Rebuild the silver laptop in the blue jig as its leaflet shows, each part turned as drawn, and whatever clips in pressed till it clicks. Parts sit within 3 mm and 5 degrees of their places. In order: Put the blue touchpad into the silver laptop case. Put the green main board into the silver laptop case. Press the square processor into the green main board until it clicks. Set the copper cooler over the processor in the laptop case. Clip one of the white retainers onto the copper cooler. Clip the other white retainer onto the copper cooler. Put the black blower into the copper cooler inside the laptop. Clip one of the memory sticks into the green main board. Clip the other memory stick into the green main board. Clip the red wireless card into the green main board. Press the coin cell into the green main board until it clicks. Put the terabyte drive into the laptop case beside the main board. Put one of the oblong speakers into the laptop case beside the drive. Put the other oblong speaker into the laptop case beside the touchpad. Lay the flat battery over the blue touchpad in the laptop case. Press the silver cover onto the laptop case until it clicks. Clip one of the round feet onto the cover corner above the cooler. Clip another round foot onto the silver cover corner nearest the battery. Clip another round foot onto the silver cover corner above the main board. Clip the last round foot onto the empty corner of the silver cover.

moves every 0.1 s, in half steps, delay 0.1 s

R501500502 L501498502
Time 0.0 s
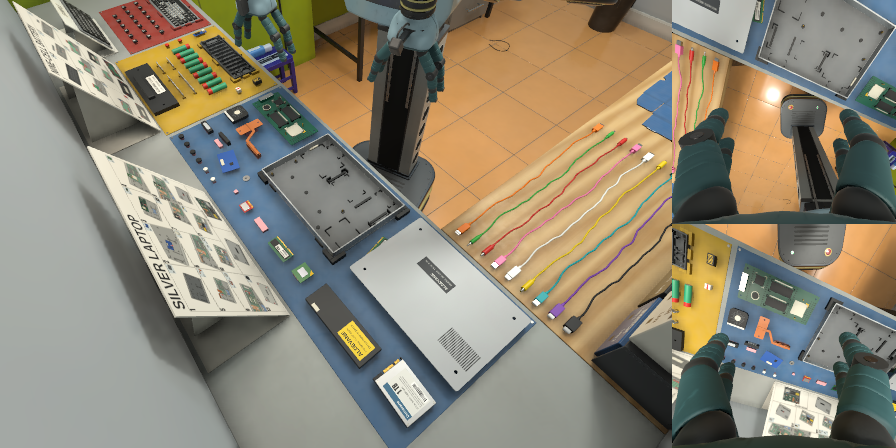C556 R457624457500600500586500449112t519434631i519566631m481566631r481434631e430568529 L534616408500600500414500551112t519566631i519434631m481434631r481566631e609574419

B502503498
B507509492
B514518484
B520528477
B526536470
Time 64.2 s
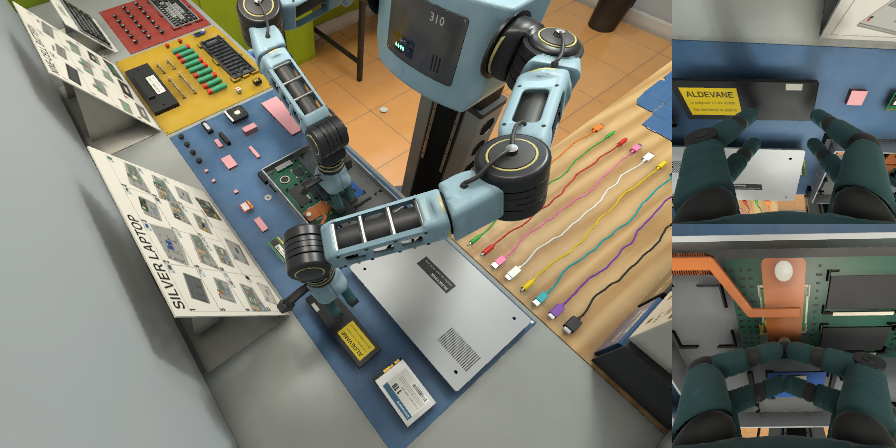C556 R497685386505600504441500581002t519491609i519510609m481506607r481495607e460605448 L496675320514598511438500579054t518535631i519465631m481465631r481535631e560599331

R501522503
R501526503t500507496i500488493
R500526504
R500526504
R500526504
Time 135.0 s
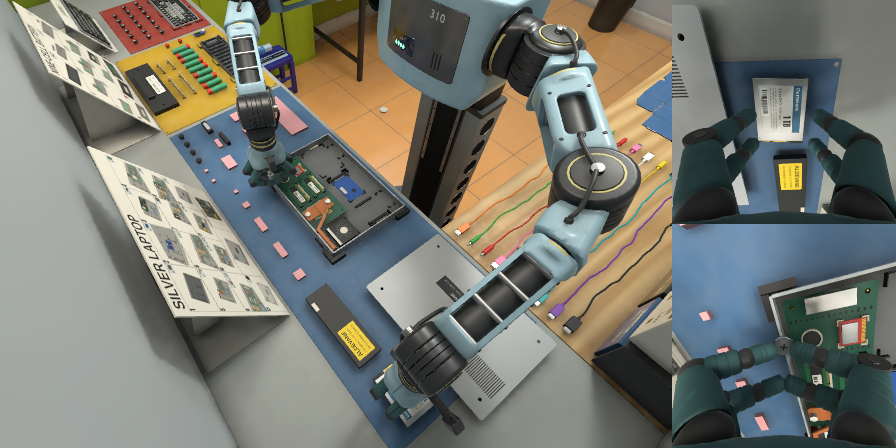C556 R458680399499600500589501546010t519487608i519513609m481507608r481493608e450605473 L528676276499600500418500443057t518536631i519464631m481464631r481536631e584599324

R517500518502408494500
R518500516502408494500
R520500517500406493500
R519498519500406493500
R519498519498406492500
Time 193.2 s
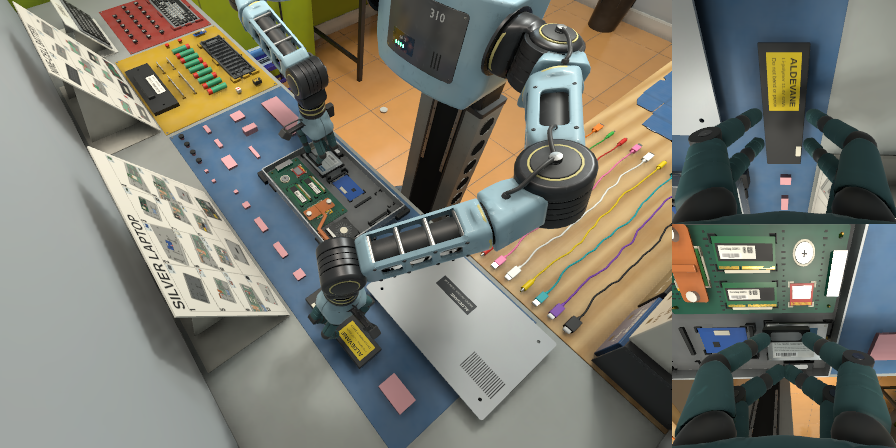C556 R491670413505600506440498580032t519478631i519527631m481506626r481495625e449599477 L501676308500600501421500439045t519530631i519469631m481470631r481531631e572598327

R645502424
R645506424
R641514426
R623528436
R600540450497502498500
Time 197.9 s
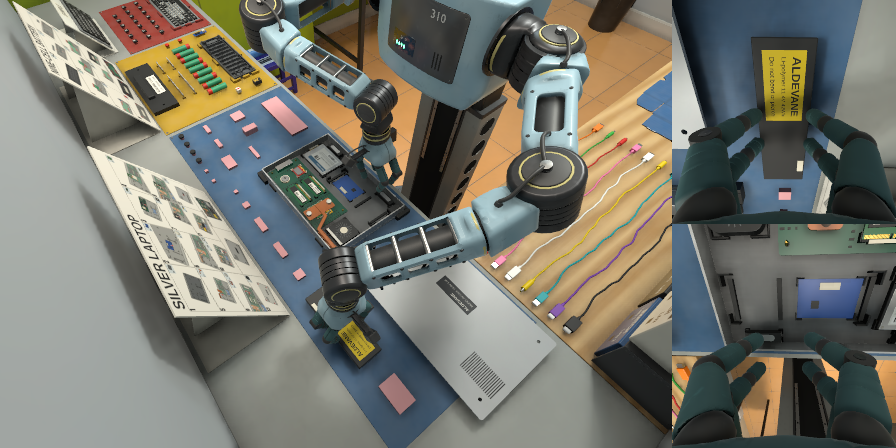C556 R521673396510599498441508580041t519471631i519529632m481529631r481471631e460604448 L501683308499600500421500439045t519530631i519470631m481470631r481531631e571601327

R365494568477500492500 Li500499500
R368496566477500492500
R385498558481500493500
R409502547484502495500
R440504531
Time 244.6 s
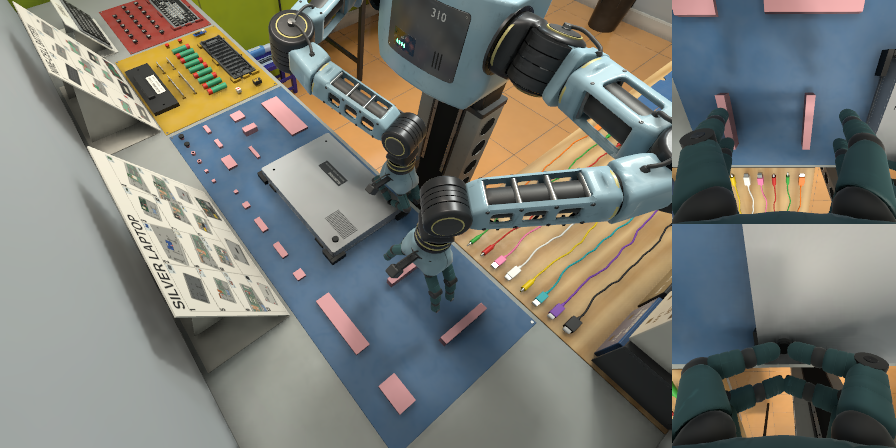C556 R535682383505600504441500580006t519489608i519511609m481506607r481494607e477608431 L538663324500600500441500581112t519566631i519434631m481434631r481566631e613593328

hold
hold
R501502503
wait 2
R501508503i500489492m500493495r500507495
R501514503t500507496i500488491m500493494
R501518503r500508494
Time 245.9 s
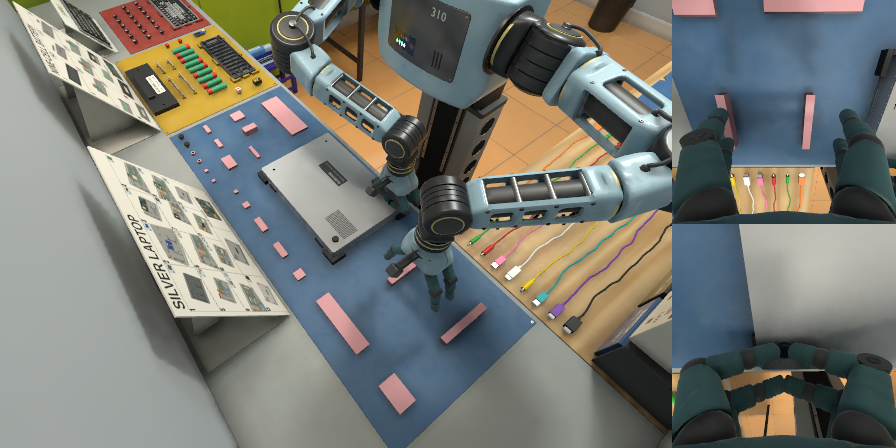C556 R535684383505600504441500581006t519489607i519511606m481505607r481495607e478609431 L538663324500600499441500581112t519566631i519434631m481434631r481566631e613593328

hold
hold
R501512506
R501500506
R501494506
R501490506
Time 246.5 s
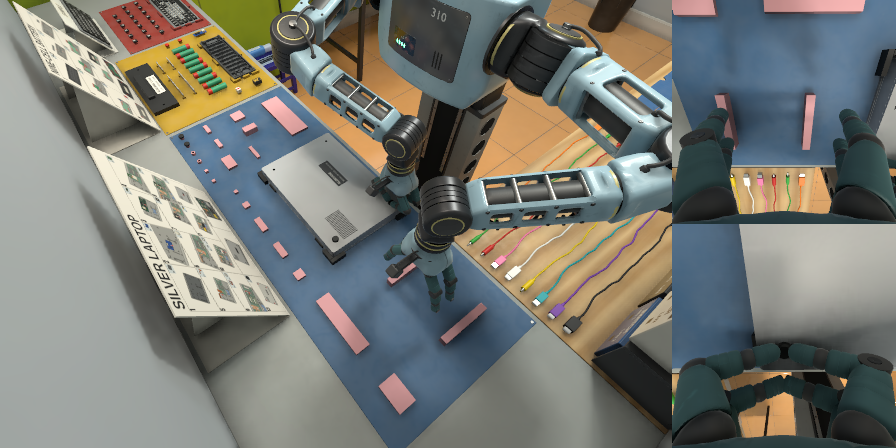C556 R535684383505600503441500581006t519489607i519511607m481505607r481495607e478609431 L538663324500600500441500581112t519566631i519434631m481434631r481566631e613593328

R501490506
R501490506
hold
Ri500488490
hold
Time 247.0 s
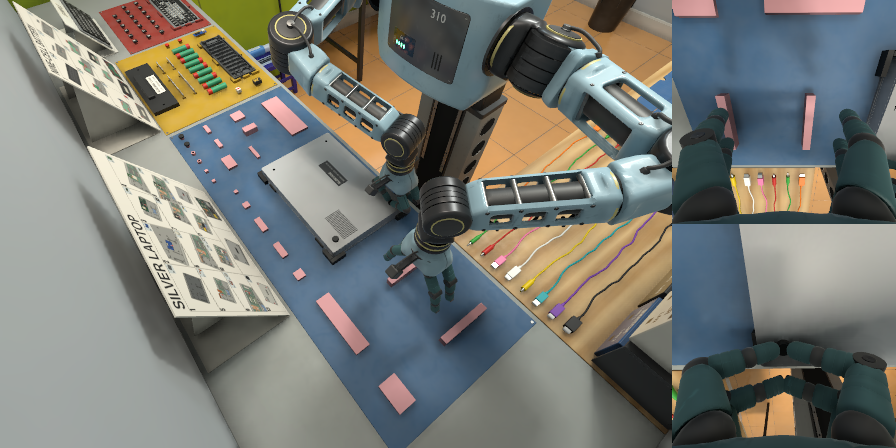C556 R535683383506600505441500581006t519489609i519510610m481505607r481495607e477608431 L538663324500600500441500581112t519566631i519434631m481434631r481566631e613593328

hold
R501498503t500504497i500494495m500496497r500504497
Rt500500499i500500501m500501500r500501500
Rt500498500i500502500m500502500r500498500
Rt500495500i500505500m500504500r500496500
R501498503i500505500m500504500r500495500
R501496503t500498500m500506500r500494500
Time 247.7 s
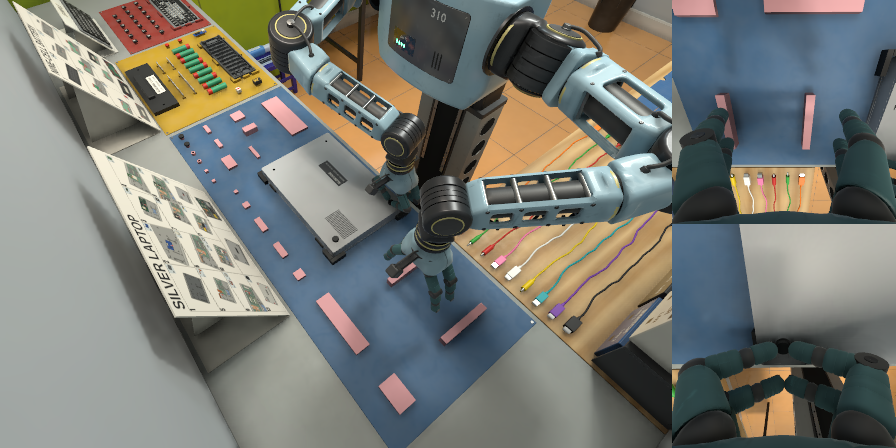C556 R535683384506600505441500581011t519486609i519513610m481508607r481492607e477608431 L538663324500600500441500581112t519566631i519434631m481434631r481566631e613593328

R501492503i500502499m500505501r500495501
R499488502m500504501r500496501
R499482502i500500499r500497501
R494476506
R474472514m500501501
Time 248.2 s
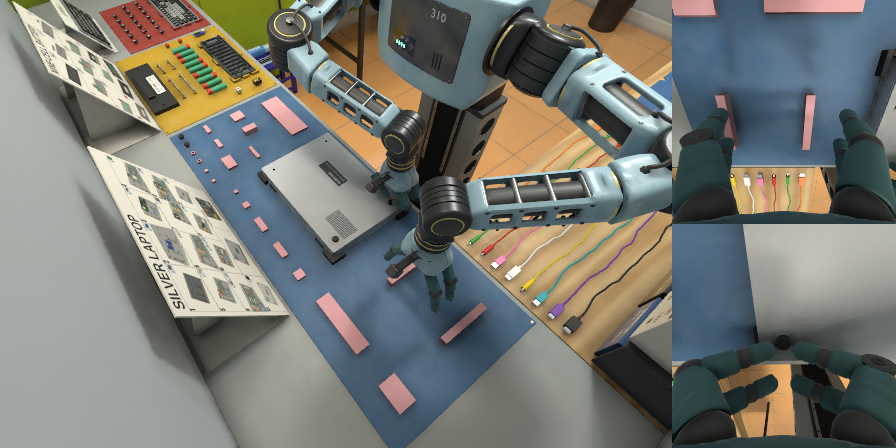C556 R535680384506600504441500581015t519485609i519516609m481514608r481486608e477607431 L538663324500600500441500581112t519566631i519434631m481434631r481566631e613593328

R449472525
R414480538
R387490552
R370498560
R361500563
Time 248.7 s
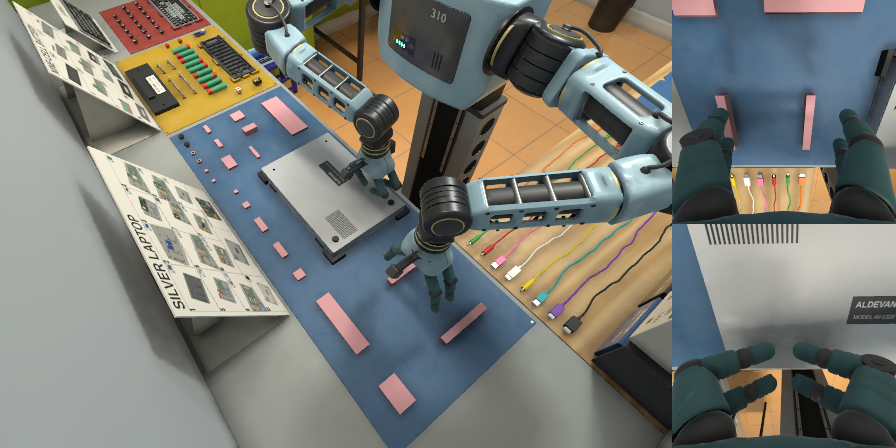C556 R519676390506600504441500581015t519485609i519515609m481515609r481485609e466603440 L538663324500600500441500581112t519566631i519434631m481434631r481566631e613593328

R357500566
R357500566
R357500566
R357500566
R357500566
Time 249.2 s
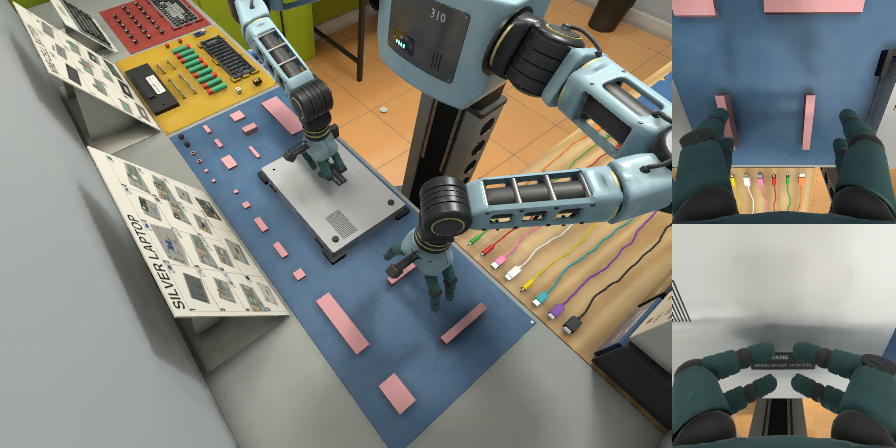C556 R488676404506600504441501581015t519485609i519515609m481515609r481485609e452600465 L538663324500600500441500581112t519566631i519434631m481434631r481566631e613593328

R354500566
R354500566
R355500564e498490574
R357500566
R357500566
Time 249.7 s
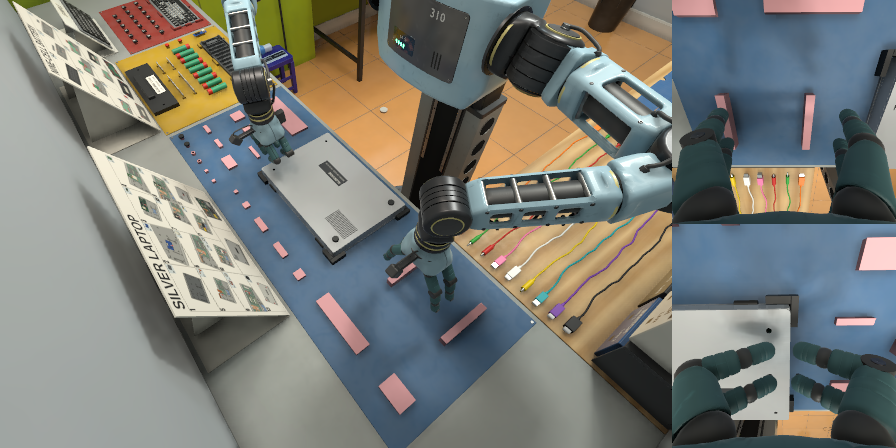C556 R456676418507600504441501581015t519485609i519515609m481515609r481485609e448599487 L538663324500600500441500581112t519566631i519434631m481434631r481566631e613593328

R357500566
R357500566
R355500564
R356500563
R358500564
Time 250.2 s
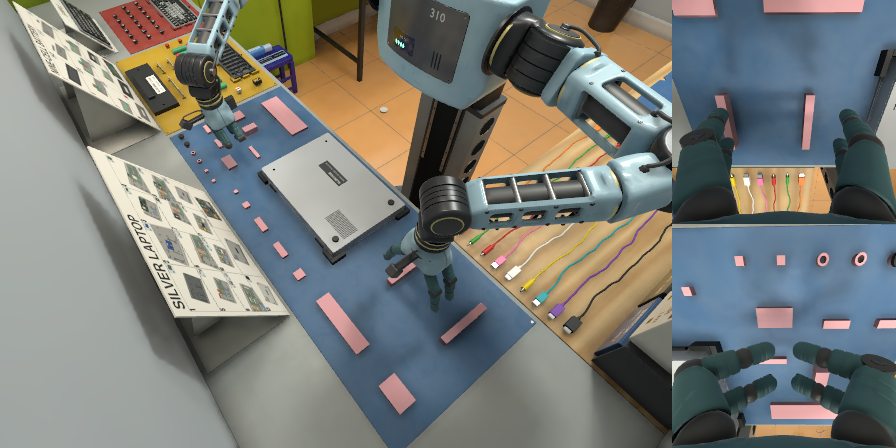C556 R424676432507600504441501581015t519485609i519515609m481515609r481485609e449599497 L537663324500600500441500581112t519566631i519434631m481434631r481566631e613593328

R363504563
R380514554
R404524543
R438526527
R467520515
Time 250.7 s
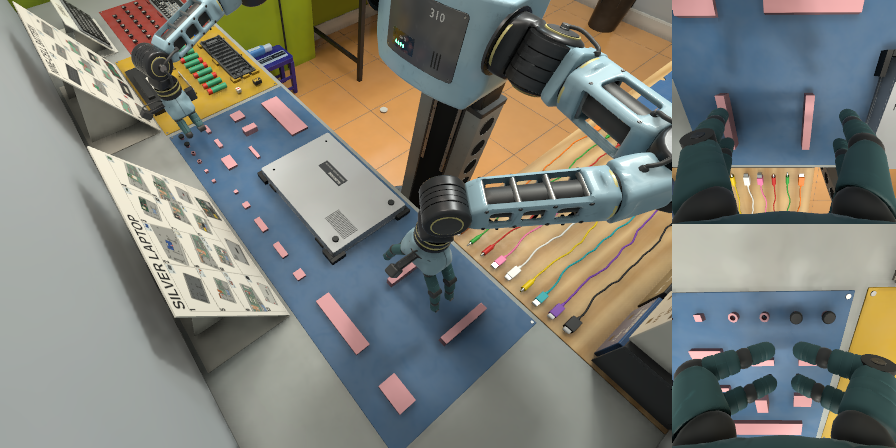C556 R397679443507600504441501581015t519485609i519515609m481515609r481485609e449602491 L537663324500600499441500581112t519566631i519434631m481434631r481566631e613593328

R488512504
hold
hold
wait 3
R504498500
hold
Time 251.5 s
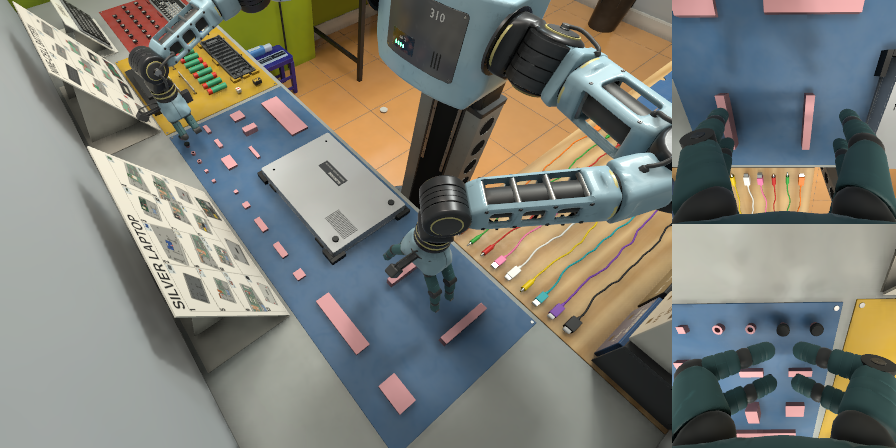C556 R394681444506600505441500581015t519485609i519515609m481515609r481485609e449604488 L537663324500600500441500581112t519566631i519434631m481434631r481566631e613593328

hold
hold
R502506501
R500514500499500502500
R500524500
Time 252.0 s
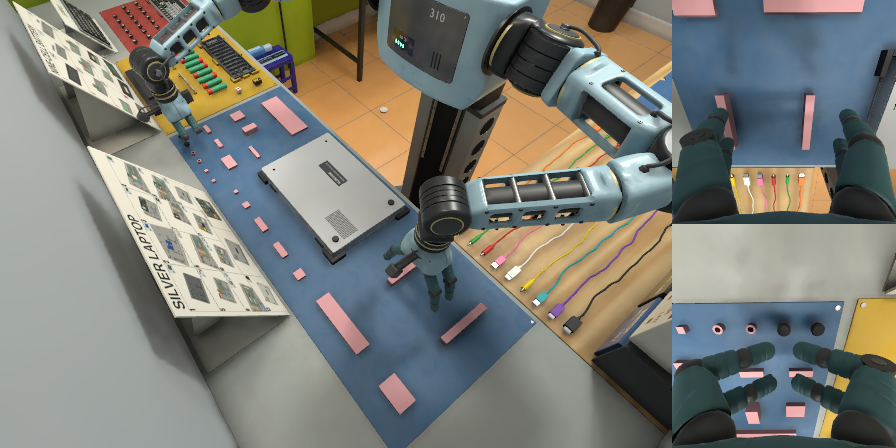C556 R395682444506600504441500581015t519485609i519515609m481515609r481485609e449604488 L537663324500600499441500581112t519566631i519434631m481434631r481566631e613593328

R502528501
R502528501
R502526501
R502522501
R502516501
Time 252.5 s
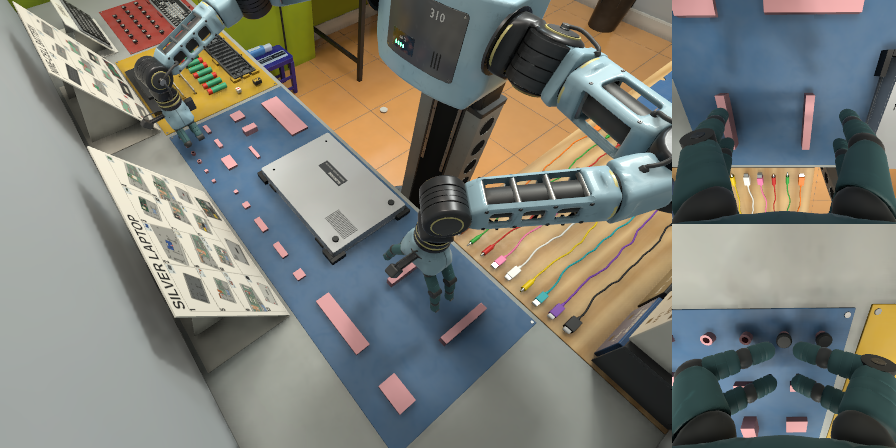C556 R394688444505600504441500580015t519485609i519515609m481515609r481485609e449607486 L537663324500600499441500581112t519566631i519434631m481434631r481566631e613593328

hold
hold
R503500502
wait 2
R502500501t500505500i500495500m500495500r500504501
hold
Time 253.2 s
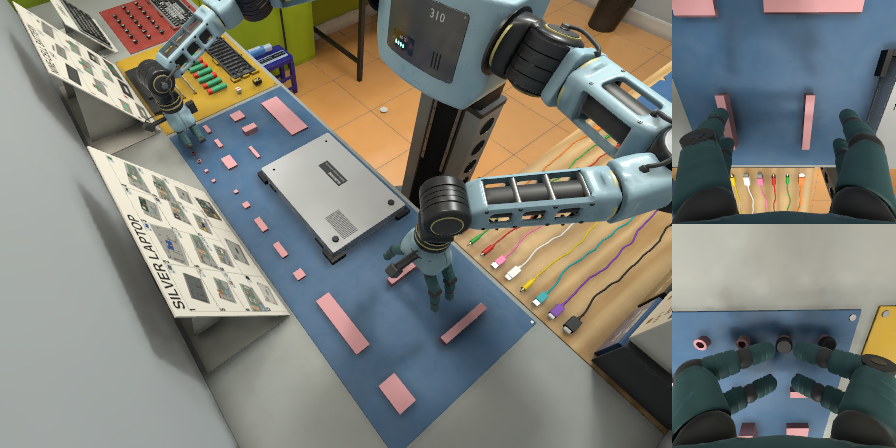C556 R394689444505600504441500581015t519485609i519515609m481515609r481485609e449608486 L537663324500600500441500581112t519566631i519434631m481434631r481566631e613593328

R502500501t500505500i500495500m500495500r500505500
Rt500505500i500495500m500495500r500505500
Rt500500499i500501500m500495500r500505500
Rt500499499i500501499m500495500r500505500
Rt500502499i500498499m500500499r500500499
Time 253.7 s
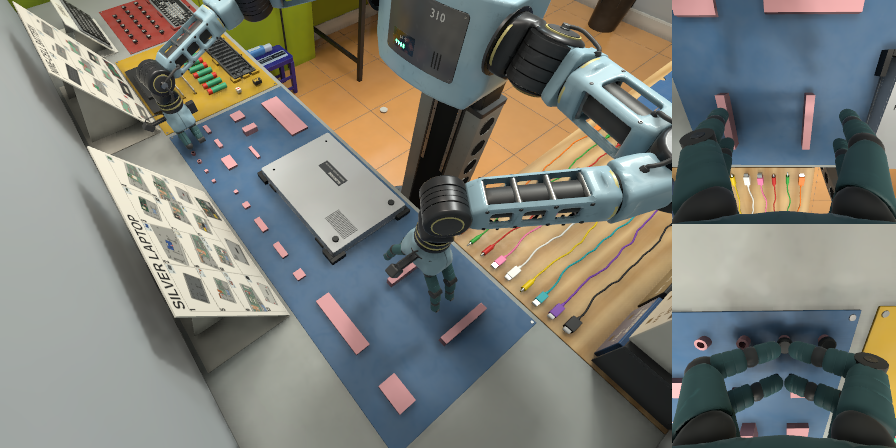C556 R394689444505600504441500581006t519490610i519512610m481507609r481492609e449608485 L538663324500600500441500581112t519566631i519434631m481434631r481566631e613593328

Rt500504498i500494497m500498497r500503497
R502494501
R503490502m500497498
R503486502t500504498m500497498
R503482502i500493496r500503498
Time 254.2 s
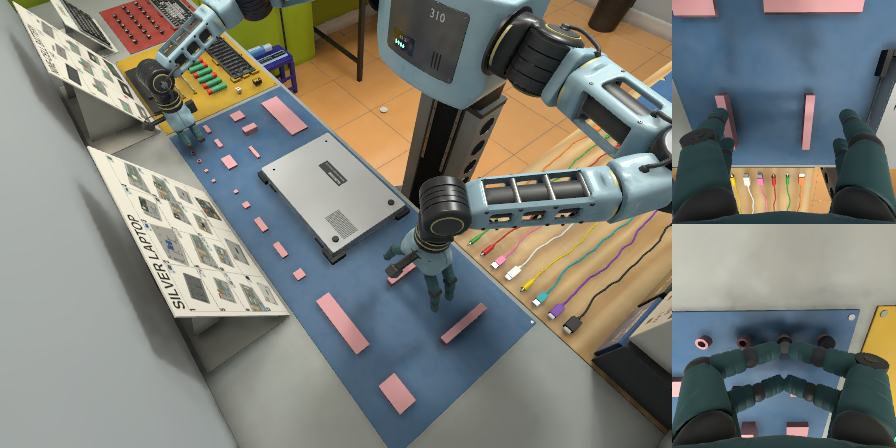C556 R394689444505600504441500581006t519490609i519512610m481506608r481493608e449608486 L537663324500600500441500581112t519566631i519434631m481434631r481566631e613593328

R503468502t500505497i500493495m500496497
R508452498i500492494r500504497e497470512
R529440488
R557440474t500506496i500491493m500495496r500505496
R592454459
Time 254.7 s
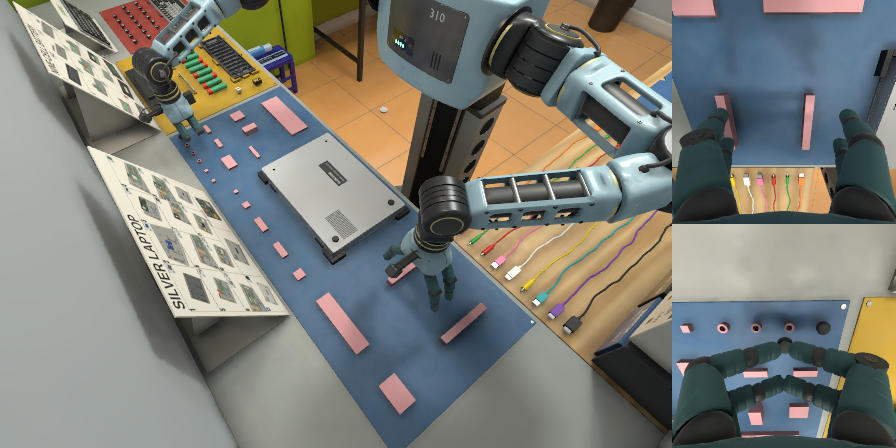C556 R397680443505600504441500581006t519490609i519512610m481506607r481494607e449603489 L537663324500600500441500581112t519566631i519434631m481434631r481566631e613593328

R621472447i500490493m500494496r500506496
R639486437
R647494432
R648498430
R648500430e494492468
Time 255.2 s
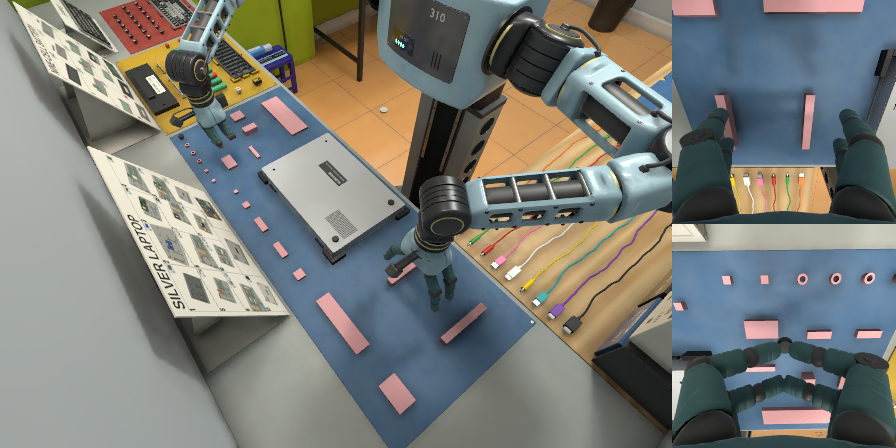C556 R424675430504600504441499580006t519490609i519512610m481505607r481494607e449598496 L537663324500600500441500581112t519566631i519434631m481434631r481566631e613593328

R648500430e496492457
R646502434
R629512442
R605522453
R570524468
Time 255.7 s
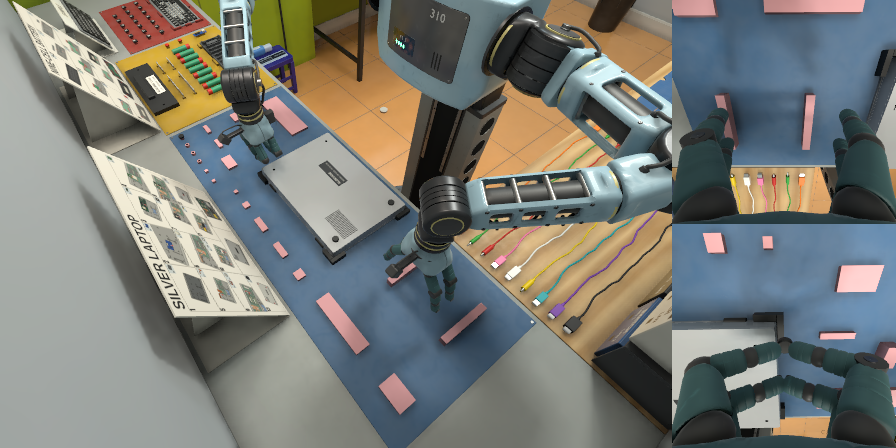C556 R454676415504600505441499580006t519490609i519512610m481505607r481494607e448597487 L538663324500600500441500581112t519566631i519434631m481434631r481566631e613593328

R538520484
R517512496
R506506502
hold
hold
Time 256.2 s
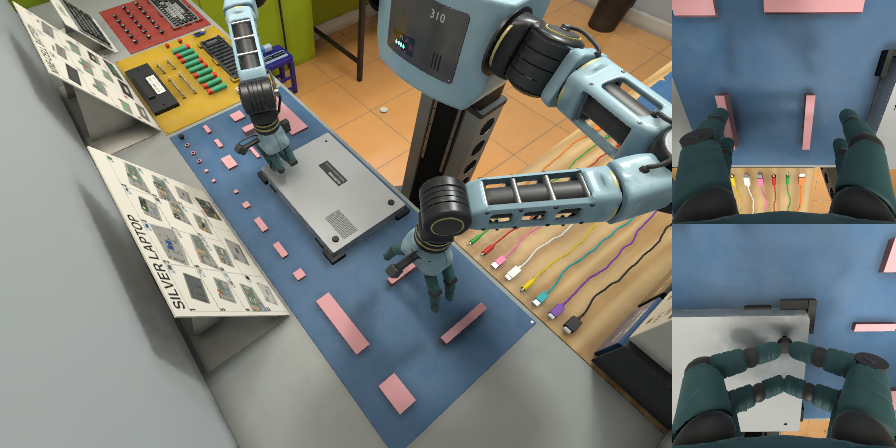C556 R461680412505600504441500580006t519490609i519512610m481505607r481494607e448600482 L538663324500600500441500581112t519566631i519434631m481434631r481566631e613593328

hold
hold
hold
R498500503i500489492
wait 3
R503502502
R504504500
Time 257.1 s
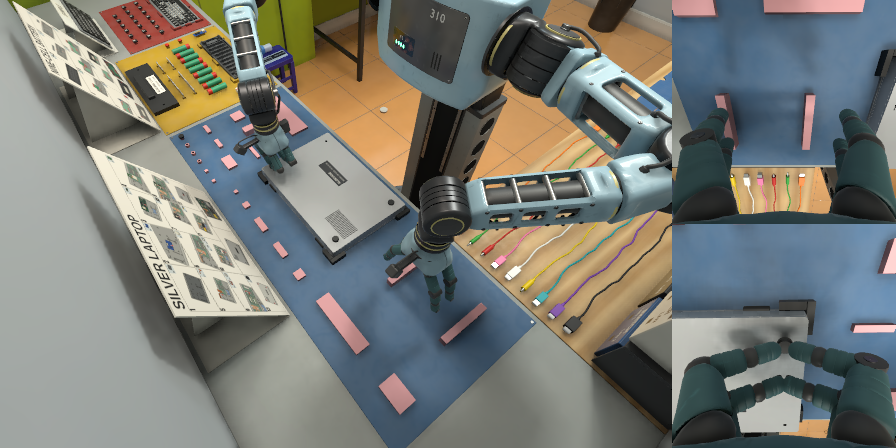C556 R461680412505600504441500581006t519490609i519512610m481505607r481494607e449600482 L538663324500600500441500581112t519566631i519434631m481434631r481566631e613593328

R504506500
R502508501
R501508503
R501508503
R501508503
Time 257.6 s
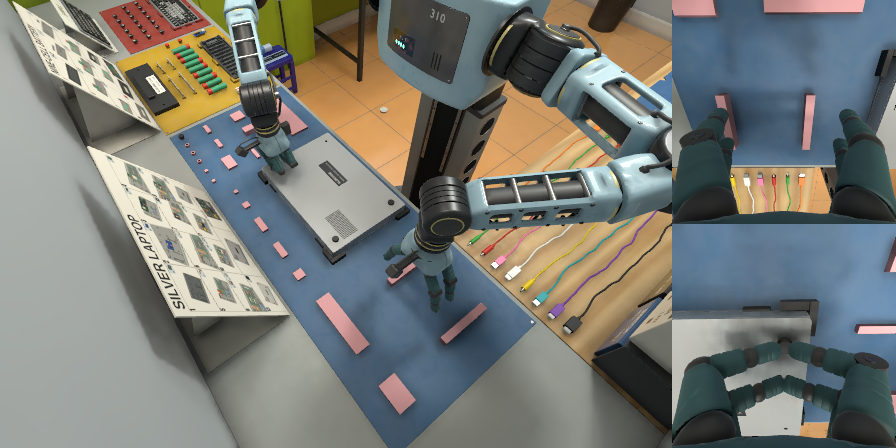C556 R461682412505600504441500581006t519490609i519512610m481505607r481494607e449600482 L538663324500600500441500581112t519566631i519434631m481434631r481566631e613593328

R501508503
hold
hold
hold
R501508503501500498500t500507495i500488490m500493494r500507494
R501512503t500508495i500487490
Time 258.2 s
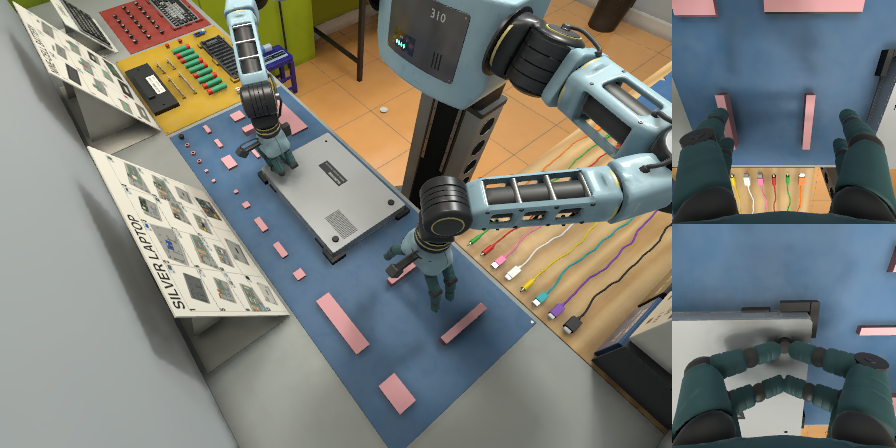C556 R461682412505600504441500581006t519490609i519512610m481505607r481494607e449601481 L538663324500600500441500581112t519566631i519434631m481434631r481566631e613593328

R501518503r500508494
R501522503
R501526503i500487491m500493495
R501530503
R501530503
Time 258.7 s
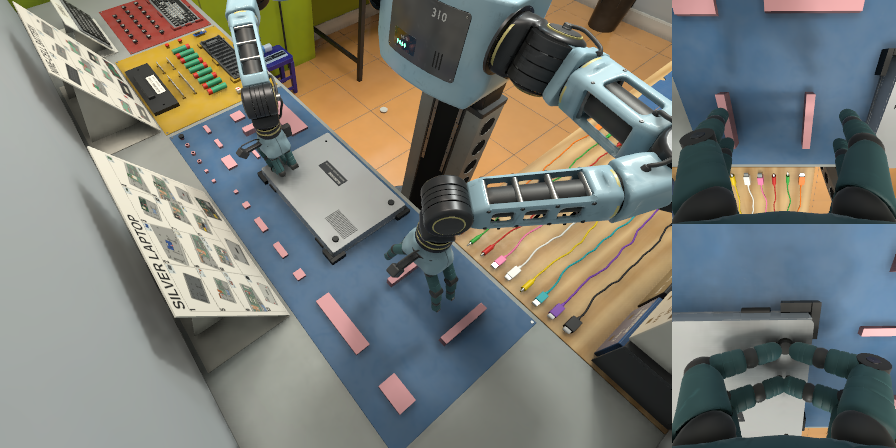C556 R461683412504600503441500581006t519490608i519512608m481505607r481494607e449602481 L538663324500600499441500581112t519566631i519434631m481434631r481566631e613593328

R500530504t500507496i500487494
hold
hold
hold
R500512504
R500500504
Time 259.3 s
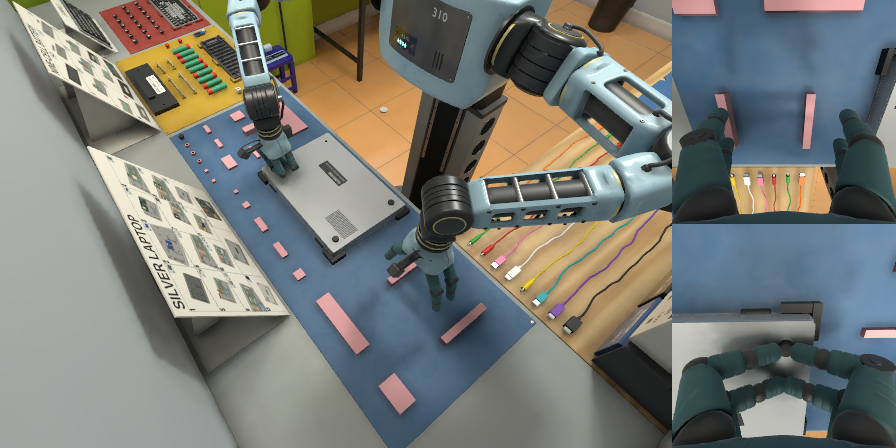C556 R461684412504600503441500581006t519491606i519513606m481505607r481494607e449602481 L538663324499600499441500581112t519566631i519434631m481434631r481566631e613593328

R500494504
R501490503
R501490503
R501490503
Rt500509494i500488491
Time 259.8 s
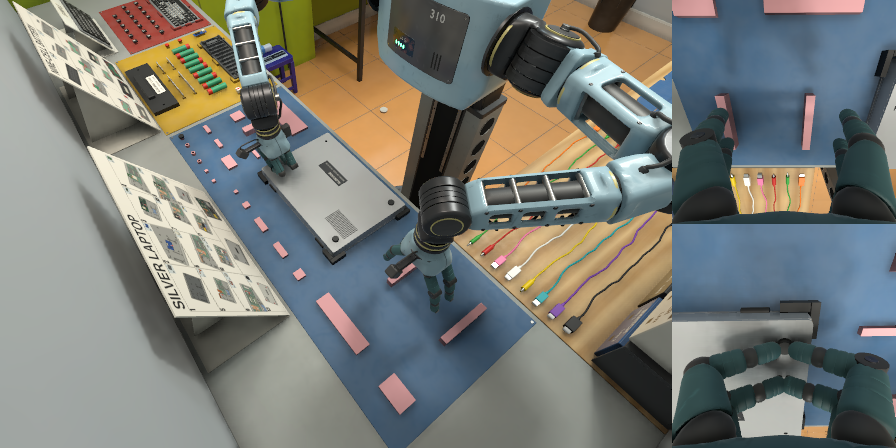C556 R461683412505600504441500581006t519490609i519511610m481505607r481494607e449601481 L537663324500600500441500581112t519566631i519434631m481434631r481566631e613593328

R502492501
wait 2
R501496503t500505496i500493495m500496497r500504497
R501498503t500499500i500500499m500501500r500501500
Rt500497500i500502500m500502500r500498500
Rt500495500i500505500m500504500r500496500
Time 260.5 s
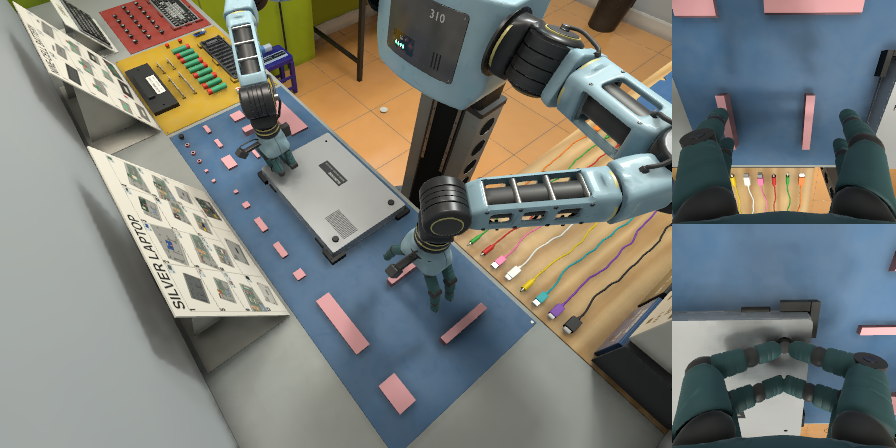C556 R461682412506600505441500581006t519490610i519512610m481506607r481494607e449601481 L537663324500600500441500581112t519566631i519434631m481434631r481566631e613593328

R502498501t500495500i500505500m500506500r500493500
R502496501t500497499i500503499m500506501r500493501
R501492503i500500499m500505501
R501490503m500504501r500497501
R500484504m500502501
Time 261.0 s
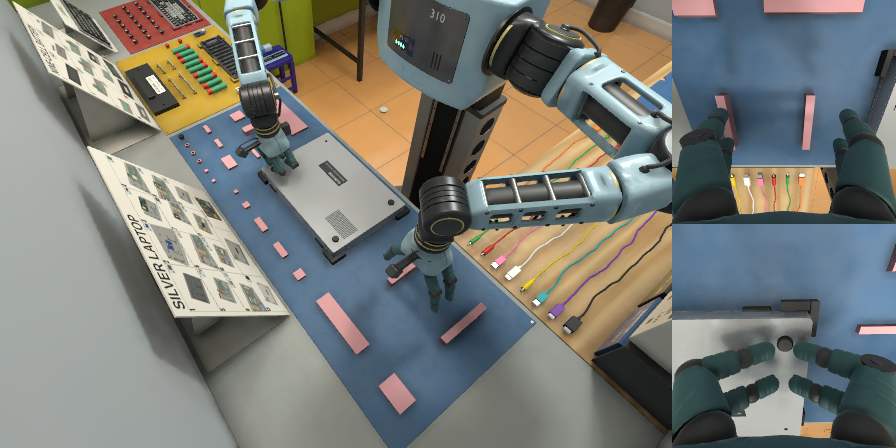C556 R461682412506600504441500581015t519485609i519516610m481513608r481487608e449601482 L537663324500600500441500581112t519566631i519434631m481434631r481566631e613593328

R494478506500498500500r500499501
R475474517500494500500m500501501
R450476530500490500500
R418484547503484499500
R392492562503478499500
